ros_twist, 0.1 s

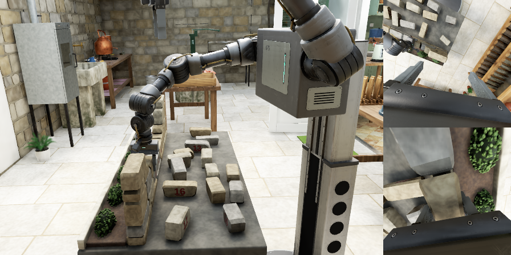R 606 -178 116, -1 -4 -100, 98 -19 0, 56. L 545 141 671, 0 0 -100, 0 100 0, 110. Base. Camera 629 1060 702, -17 -93 -32, -98 19 -3

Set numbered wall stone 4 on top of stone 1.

right_twist: {linear: {x: -0.003, y: -0.004, z: -0.005}, angular: {x: 0.00, y: 0.00, z: 0.00}}
right_gripper: {position: 0.076}
left_twist: {linear: {x: 0.000, y: 0.000, z: 0.000}, angular: {x: 0.00, y: 0.00, z: 0.00}}
left_gripper: {position: 0.110}
cmd_vel: {linear: {x: 0.000, y: 0.000}, angular: {z: 0.00}}
